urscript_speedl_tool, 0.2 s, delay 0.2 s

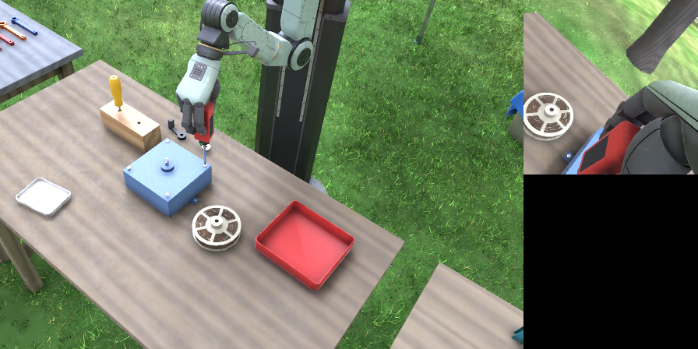R -88 785 883, 3 100 2, -45 3 -89, 35, tips 13 28 148, 31 80 149, 9 84 149, -14 52 68. Camera 1021, 6 74 67, 100 -7 0

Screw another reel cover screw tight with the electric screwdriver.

speedl(in_tool([-0.001, 0.007, -0.055, -0.01, -0.01, -0.19]), a=5)
rq_move(211)
set_thumb([0.000, 0.000, 0.000])
set_index([0.000, 0.000, 0.000])
set_middle([0.000, 0.000, 0.000])
set_ring([0.000, 0.000, 0.000])
